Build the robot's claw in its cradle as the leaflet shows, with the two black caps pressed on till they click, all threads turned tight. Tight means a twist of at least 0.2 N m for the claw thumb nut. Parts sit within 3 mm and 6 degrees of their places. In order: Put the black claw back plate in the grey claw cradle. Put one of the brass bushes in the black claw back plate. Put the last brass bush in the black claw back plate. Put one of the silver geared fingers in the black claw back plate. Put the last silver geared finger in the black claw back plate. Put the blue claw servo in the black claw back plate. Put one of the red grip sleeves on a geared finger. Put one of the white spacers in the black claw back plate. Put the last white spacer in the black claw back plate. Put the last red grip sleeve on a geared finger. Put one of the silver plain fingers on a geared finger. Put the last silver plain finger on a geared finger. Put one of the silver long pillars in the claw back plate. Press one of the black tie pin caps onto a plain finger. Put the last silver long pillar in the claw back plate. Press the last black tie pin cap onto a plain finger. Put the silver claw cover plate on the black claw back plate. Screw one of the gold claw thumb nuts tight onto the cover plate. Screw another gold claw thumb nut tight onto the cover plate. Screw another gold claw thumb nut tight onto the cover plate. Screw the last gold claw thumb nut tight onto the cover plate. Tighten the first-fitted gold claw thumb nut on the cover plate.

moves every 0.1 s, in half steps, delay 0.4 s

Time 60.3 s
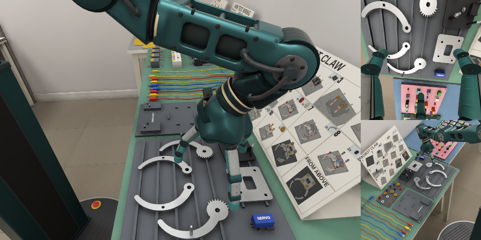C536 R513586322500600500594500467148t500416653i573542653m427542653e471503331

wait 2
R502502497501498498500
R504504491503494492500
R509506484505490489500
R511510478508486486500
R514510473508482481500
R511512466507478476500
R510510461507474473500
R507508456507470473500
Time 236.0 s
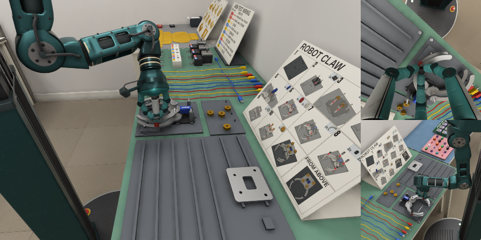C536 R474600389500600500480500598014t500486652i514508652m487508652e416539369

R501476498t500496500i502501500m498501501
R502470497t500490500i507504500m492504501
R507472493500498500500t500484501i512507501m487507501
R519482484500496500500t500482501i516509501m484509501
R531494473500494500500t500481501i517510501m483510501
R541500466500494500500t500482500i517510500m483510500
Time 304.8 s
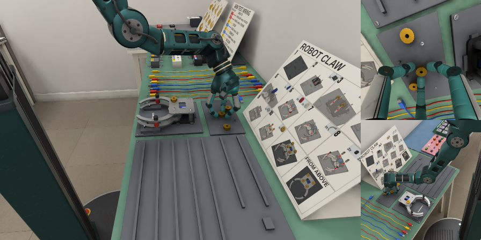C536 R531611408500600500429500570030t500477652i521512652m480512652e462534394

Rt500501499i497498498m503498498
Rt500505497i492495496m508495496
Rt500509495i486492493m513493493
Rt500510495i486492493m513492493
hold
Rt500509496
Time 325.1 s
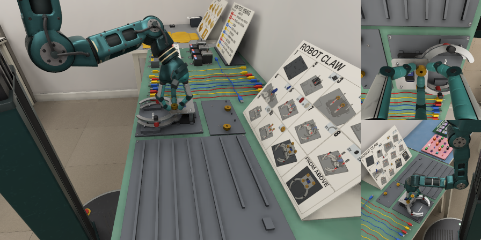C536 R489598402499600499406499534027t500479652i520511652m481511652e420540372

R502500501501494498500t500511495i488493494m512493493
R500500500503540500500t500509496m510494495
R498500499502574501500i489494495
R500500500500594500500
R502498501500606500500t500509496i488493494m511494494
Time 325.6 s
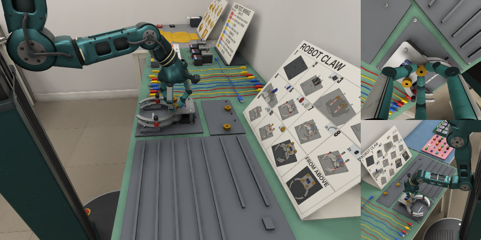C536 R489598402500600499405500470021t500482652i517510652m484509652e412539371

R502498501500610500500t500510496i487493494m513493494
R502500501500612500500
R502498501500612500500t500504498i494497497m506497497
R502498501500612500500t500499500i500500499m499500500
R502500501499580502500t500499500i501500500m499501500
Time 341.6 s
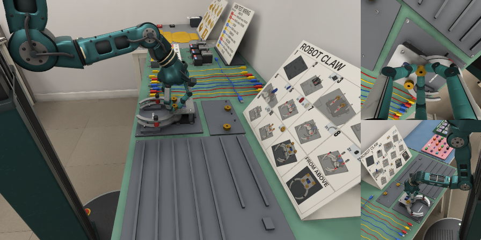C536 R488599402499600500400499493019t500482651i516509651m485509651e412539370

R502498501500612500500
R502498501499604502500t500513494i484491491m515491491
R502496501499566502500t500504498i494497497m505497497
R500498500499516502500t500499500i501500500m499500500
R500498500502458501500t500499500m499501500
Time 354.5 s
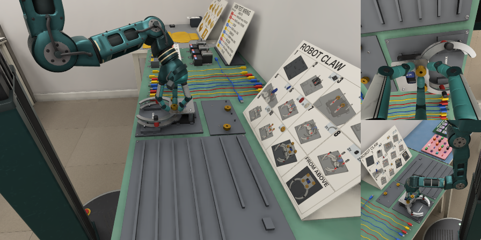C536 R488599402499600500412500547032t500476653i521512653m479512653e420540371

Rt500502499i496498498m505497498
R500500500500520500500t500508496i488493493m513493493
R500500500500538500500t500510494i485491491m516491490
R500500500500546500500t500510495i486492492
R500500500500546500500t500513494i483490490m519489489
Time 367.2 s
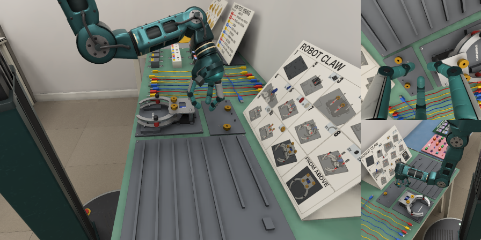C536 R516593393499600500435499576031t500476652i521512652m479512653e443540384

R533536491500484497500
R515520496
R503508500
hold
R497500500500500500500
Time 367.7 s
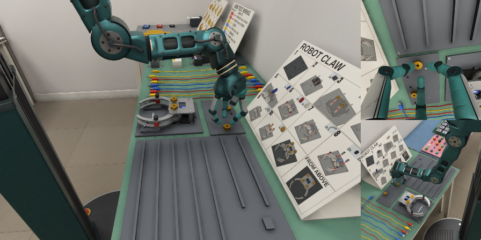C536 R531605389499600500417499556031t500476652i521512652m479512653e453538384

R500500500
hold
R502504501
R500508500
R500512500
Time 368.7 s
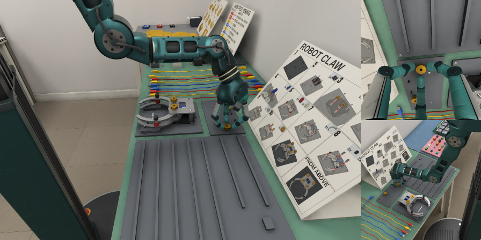C536 R533609388500600500416500554031t500476652i521512652m479512653e455537384

hold
hold
Rt500501500i499500500m502499500
Rt500505500i496498500m505497500
hold
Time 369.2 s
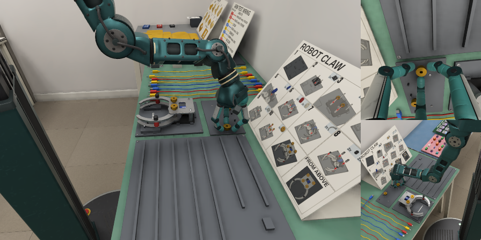C536 R533611388500600500416500554031t500476652i521512652m479512653e455537384

Rt500505500i496498500m505497500
Rt500505500i496498500m505497499
Rt500501500i499500500m502499499
Rt500503498i495497497m506496497
Rt500507496i489494494m512493494
Rt500511495i486492493m515491492
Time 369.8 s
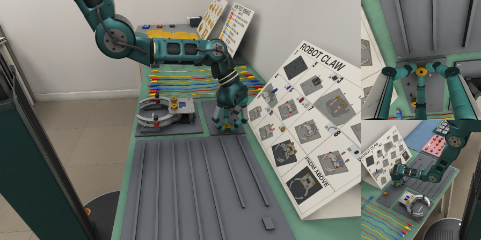C536 R533611388500600500416500554022t500481653i518510653m483510653e455537384

hold
hold
R499484502500498500500
R497464505500496500500
R489444512500490500500
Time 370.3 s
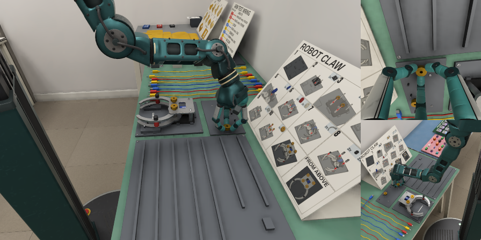C536 R533611388500600500416500554019t500483652i516509652m485509653e455537384

R479436519500482500500t500508497i489494495m512493494
R468440529500474500500t500507497i491495496m510494495
R461454534502470501500t500508496i489494494m512493493
R461474538502468501500t500509496i488493494m513492493
R461490538500466500500t500510495i487493493m514492492
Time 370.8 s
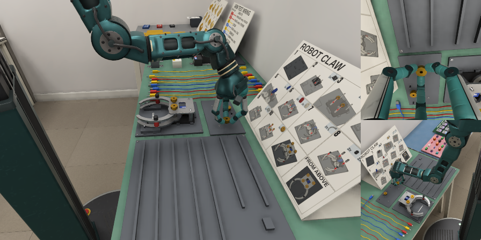C536 R531603390500600500413500550019t500483652i516509652m485509653e453538384

R461500538500466500500
R461500538502466501500
R461500538502466501500
R460500540500466500500
R460500540500466500500
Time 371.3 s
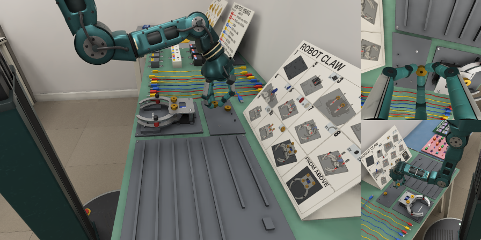C536 R521594399500600500403500523019t500483652i516509652m485509652e442540383

R461500538502466501500
R461500538502468501500
R462500537502468501500
R468500531500472500500
R474502523500480500500
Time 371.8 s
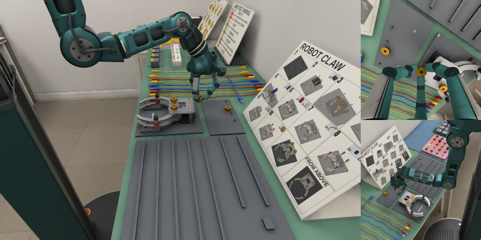C536 R511594410500600500400500492019t500483652i516509652m485509652e434541381

R485508514502488501500
R494510505
R499506502
R500502500
hold
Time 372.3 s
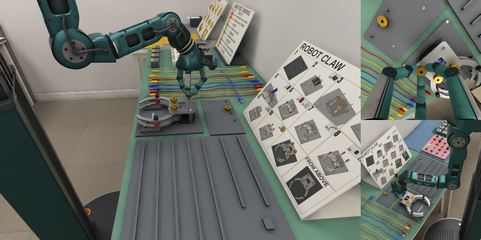C536 R502595418500600500405500468019t500483652i516509652m485509652e429541378

hold
R500502500
R499506502
R499506502
R500506500
R500506500
R500506500
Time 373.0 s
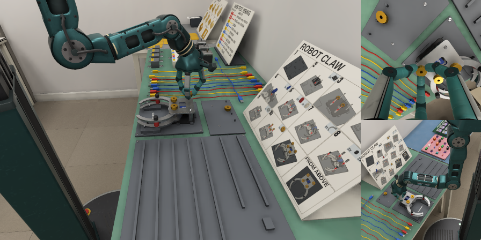C536 R502596418500600501406500467019t500483652i516509652m485509652e429541378

R500504500
hold
hold
R500502500499540502500t500508496i489493494m512493493
R500502500499580502500t500507497i491494496m511494495
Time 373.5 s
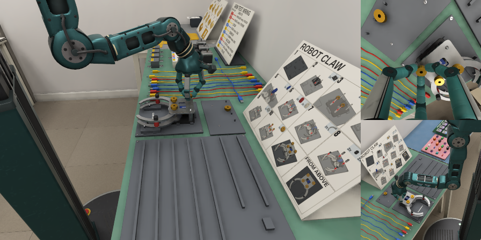C536 R502598419500600501406500467019t500483652i516509652m485509652e429541378

R500500500498602499500
R500500500498610499500t500508496i490494495m511493494
R500502500500616500500i491494495
R500500500500616500500
R500500500500614500500i491494495
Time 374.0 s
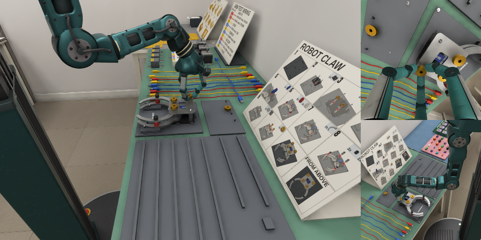C536 R502598419499600500400499503019t500482652i516509652m485509652e431541379

R500500500499612502500i490494495
R500500500499582502500t500504499i495497498m505497498
Rt500499500i500500501m499500500
R501500498500474500500t500499500i501500500
R501500498500422500500t500498500i501501500m499501500
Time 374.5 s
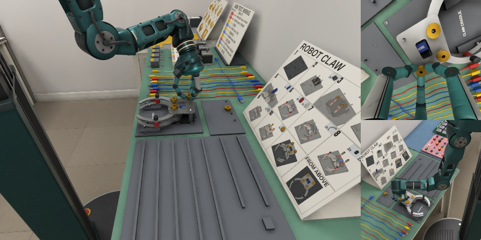C536 R502598418501600501452500588019t500482651i516509652m485509652e442540389

R500500500500394500500t500498500i501501499m498501500
R498500499500386500500t500497500i502501499m497502500
R500500500500384500500
R500500500501384498500t500500501i500500501m501499500
R500498500501390498500t500504501i497499501m504498500
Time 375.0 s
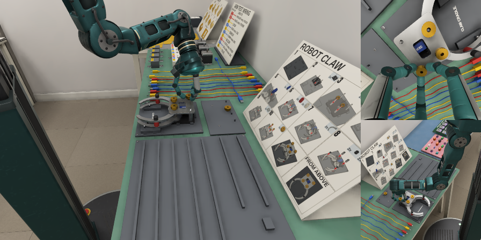C536 R502598418500600500443500582024t500480652i518511652m483510653e444539391

R501498498501396498500
R503500500502418497500t500502499i498499499m503498499
R500500500502456497500t500506496i492496496m509495495
R497500500503504500500t500510495i487493493m515492492
R500500500502554501500t500509496i489494494m513493493
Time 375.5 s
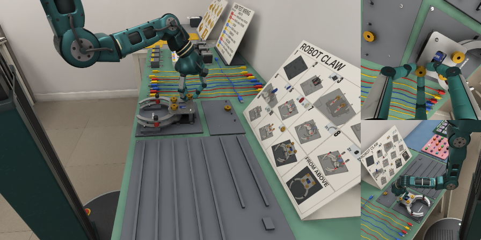C536 R502598418499600499400499495024t500480653i519511653m482510653e432541380

R500498500500588500500t500509496i489494494m513493493
R500498500500604500500t500510496i488493494m514492493
R500498500500612500500t500511495i486492493m516491491
R499498502500616500500t500513494i485491492m518489490
R500498503500614500500i484491491m518489489
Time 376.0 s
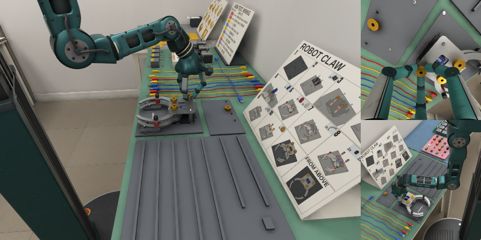C536 R502598418499600500400499492019t500483651i516509651m484509652e430541379

R502498501499614502500t500512494i485491491m517490490
R502498501499604502500t500508496i489494495m512493494
R502498501499564502500t500502499i497498499m504498499
R503498500500512500500t500499500i501500500m499500500
R501500498502452501500t500499500m499501500
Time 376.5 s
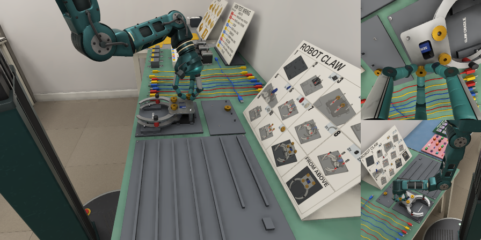C536 R502598418500600501441500580019t500483651i516509651m485509652e440540388

R500500500502408501500t500498500i501500500m498501500
R500500500500388500500t500498500i501500499m498501500
R500500500500386500500t500497500i502501499m498501499
R498500499500386500500
R498500499501386498500t500502501i499499501m503498500
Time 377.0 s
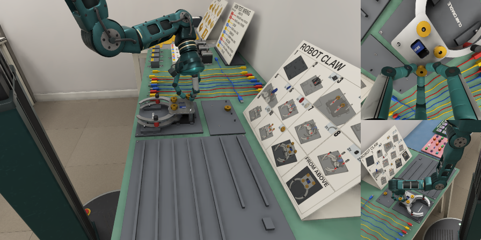C536 R502598418500600500453500588023t500481652i518510652m483510652e445539392

R500500500501392498500m503498501
R500500500503402500500t500503500
R500500500503432500500m502499499
R499500502503470500500t500508496i491495495m510494494
R499500502503520500500t500513494i484491491m518490490
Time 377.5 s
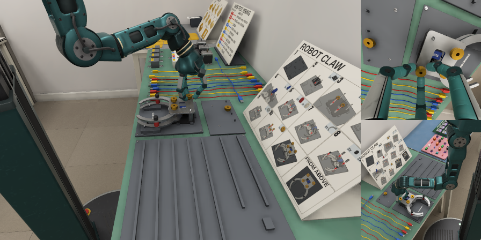C536 R502598418499600499400499505026t500480652i519511652m482511652e433541381

R500500500503566500500t500511495i488493493m515492492
R499498502500596500500t500509496i490494495m513492493
R499498502500608500500t500510495i489494494
R500500500500614500500t500511494i487492493m516491491
R500500500500614500500t500513494i485491492m517490490
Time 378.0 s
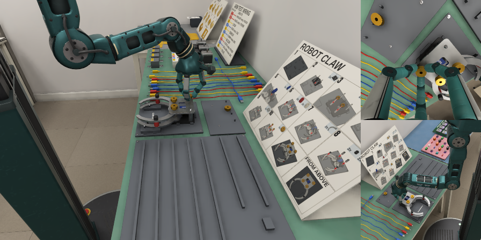C536 R502598418500600500402500479019t500483651i516509651m484509652e429541378

R500498503499614502500t500507497i491495496m510494495
R500498503499614502500t500501500i499500500m501499500
R502498501499594502500t500499500i501500500m499500500
R502498501499552502500t500498500i501501500m498501500
Rt500498499i501501499
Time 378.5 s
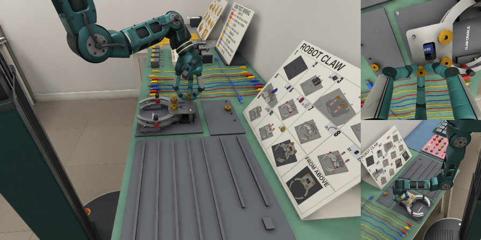C536 R502598418500600501429500570019t500483651i516509651m484509652e438540386

Rt500497500i501501499m498501500
Rt500498500m498501500
R500500500502478501500
R500502500502434501500t500498500m498501500
R497502500500400500500i501501501
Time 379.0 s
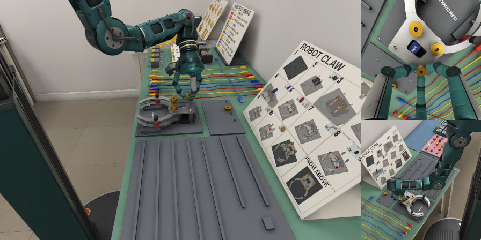C536 R502598418500600500476500597024t500480651i518511651m482510652e447538393

R497500500500388500500
R498498499501386498500t500499501
R500500497501386498500t500499501
R501500498501388498500t500503501i497498501m504498501
R500500500501394498500t500505500m504498500
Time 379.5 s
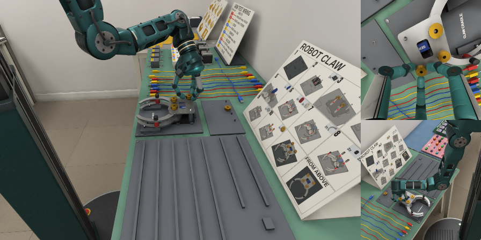C536 R502598419499600500431499572029t500477652i520511651m480512652e442540389

R500500500501408498500t500505500i496498500m504498500
R500500500503444500500t500504499i495497498m505497498
R500500500503488500500t500510495i487493493m513492493
R500502500502540501500t500513493i484491491m518490490
R500500500500580500500t500509496i490494495m512493494
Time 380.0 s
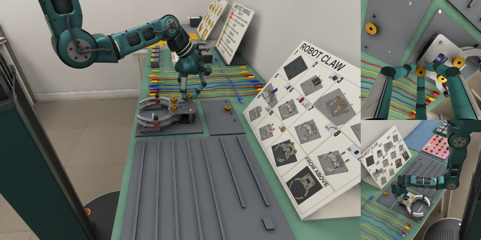C536 R502598418499600499402499482024t500480653i518510653m482510653e431541379

R500500500500602500500i490494495
R500500500498610499500t500511495i487492493m514492492
R500498500500614500500t500512494i486492492m516491491
R502500501500616500500i485491492
R502500501499616502500
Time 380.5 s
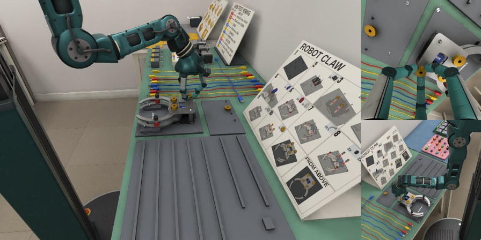C536 R502598418499600500400499504019t500482652i515509651m484509652e431541379

R502498501499612502500t500510496i487493494m514492493
R500498500499576502500t500504498i495497497m506497497
R500498500499528502500t500499500i500500499m499500500
R500500500500468500500t500499500i501500500
R500500500502418501500t500498500i501501500m499501500
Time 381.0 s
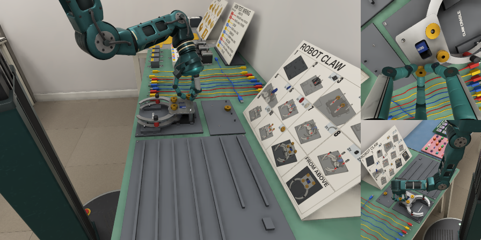C536 R502598418500600501452499588019t500483651i515509651m484509652e442540389

R498500499500392500500t500498500i501501500m498501500
R498500499500386500500t500498500i502501500m498501500
R500500500501384498500
R500500500501386498500t500501501i500500501m501500501
R500500500501392498500t500501500i498499500m502499500
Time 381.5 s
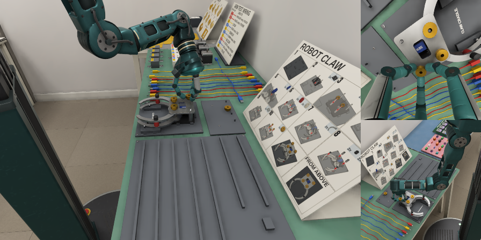C536 R502598418499600500440499580024t500480652i518510652m482510652e443539390

R500500500503400500500t500511495i486492493m515492493
R500498500503422500500t500503500i497498500m503498500
R502500501501458498500t500507497i493496497m508495496
R502500501501504498500t500515493i483490490m518489489
R500500500502554501500t500519489i477487484m525486483
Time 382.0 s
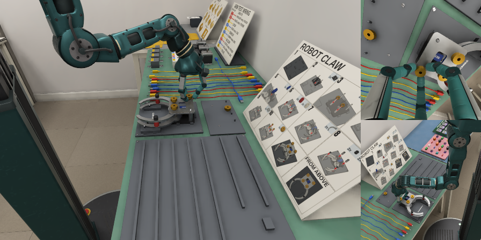C536 R502598418499600499400499492024t500480652i517510652m482510652e431541380

R500500500502588501500t500517491i480488487m522487486
R500500500500606500500t500516492i481489488m521488487
R500498500498612499500
R502498501498614499500
R502498501500614500500
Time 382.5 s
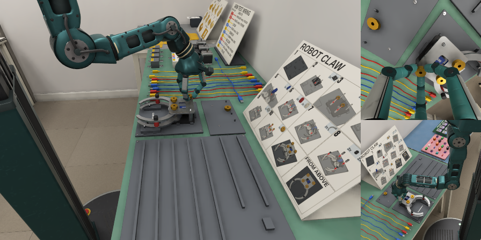C536 R502598418499600500401499490018t500482651i515508651m484509651e430541379

R502498501500616500500
R502498501499604502500t500511495i486492493m515491492
R502498501499564502500t500503499i496498498m505497498
R501498498500512503500t500499500i501500500m499500500
R501498498502452501500t500499500m499501500
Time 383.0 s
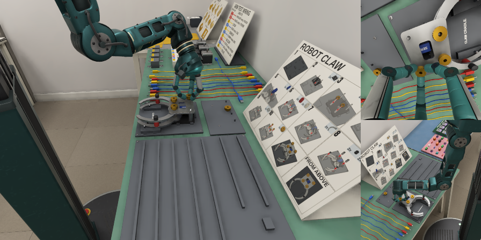C536 R502598418500600501439500579018t500483651i515509651m484509651e440540387

R500500500502408501500t500498499i501500499m498501499
R498500499500388500500i501500499
R498500499501384498500t500498500m498501500
R500500500501384498500t500499500
R500500500501388498500t500500501i500500501m501500501
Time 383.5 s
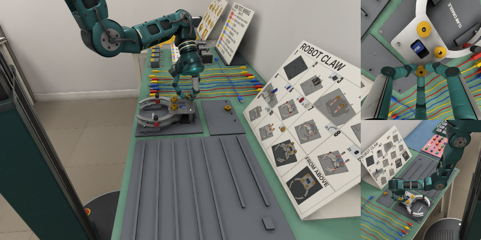C536 R502598418499600500452499588023t500481652i517510652m483510652e445539391

R500500500503394500500t500502501i499499502m502499501
R500500500503402500500m503498500
R502500501504432498500t500501500i499499500m502499499
R500500500501470498500t500512494i485491491m516491491
Rt500520489i475486483m526485483
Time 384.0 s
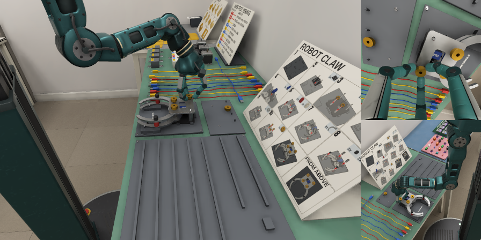C536 R502598418499600499400499504026t500479652i518510651m481511652e433541381

Rt500515492i482489488m521488487
Rt500512494i484491490m518490489
hold
hold
R500496500t500513494m518489489
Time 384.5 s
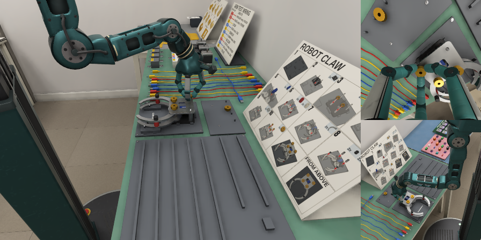C536 R502598418500600500407500464018t500483651i515508651m484509651e429541378

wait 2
R500496500500540500500
R500498500500580500500
R500498500500602500500
R500498500500610500500t500515492i481489488m521488487
R500498500500614500500t500517491i479488486m523486485
R500498500500616500500t500518490i478487485m525486483
R502496501499614502500
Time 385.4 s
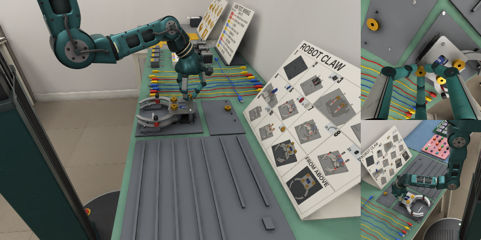C536 R502598418499600500400499491019t500482651i515508651m484509651e430541379

R502496501499614502500t500516492i480488487m522487486
R503496500497582500500t500507497i490494495m511494495
Rt500499500i499500500m499500500
R503498500500474500500t500499500i501500500
R501498498503422500500t500498500i501500500m499501500
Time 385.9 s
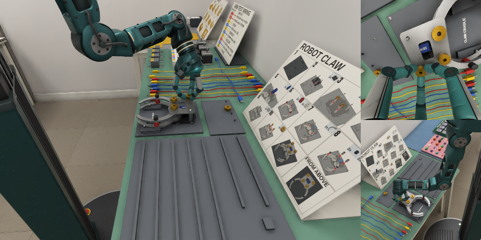C536 R502598418500600501441499581018t500483651i515508651m485509651e441540389

R498500499502392501500t500498500i500500499m498501500
R498500499500386500500
R500500500500384500500i500500499
R500500500501384498500t500498501i501501501m499500501
R500502500501390498500t500502501i498499501m503498501
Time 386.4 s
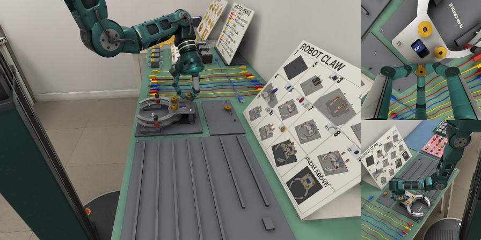C536 R502598418500600500450500586023t500481651i518510652m483510651e443539390

R498500499501398498500
R500500500503418500500t500501500i499499500m502499499
R500500500503454500500t500507497i491495495m511494494
R499500502503500500500t500512493i484491490m518490489
R499500502501550498500t500509495i487493493m514492492
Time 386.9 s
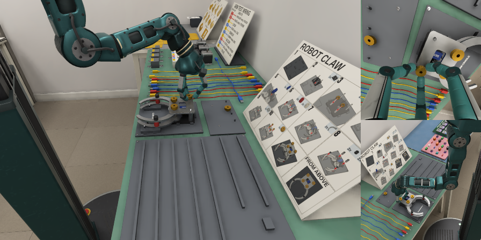C536 R502598418499600499400499501026t500479652i518510652m481511653e432541380

R499498502500586500500t500509496i487492493m515492492
R499498502500604500500t500513494i483490490m518489489
R502498501500612500500t500517491i478487486m523487485
R502498501500614500500t500519489i476486483m526485482
R502498501500614500500t500520489
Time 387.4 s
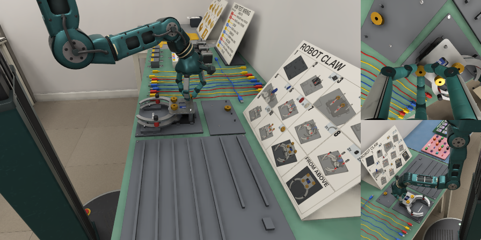C536 R502598418500600500402500479019t500482651i515509651m484509651e429541378

R502498501500616500500t500519490
R502498501499608502500t500514493i481489488m520488487
R503498500499568502500t500505498i493496497m507496497
R503498500499518502500t500499500i501500500m499500500
R501498498502458501500t500499500
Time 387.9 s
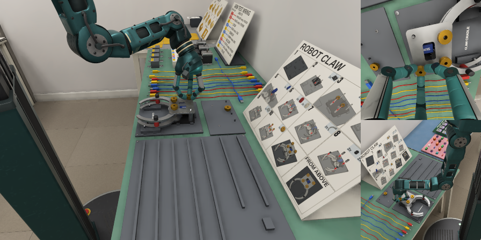C536 R502598418500600501429500570018t500483650i514508651m485509651e439540387

R501500498502410501500t500498500i501500500m499501500
R500500500500388500500i500500499
R498500499500386500500m499501500
R498500499500386500500
R500500500501386498500t500500501i500500501m501499500
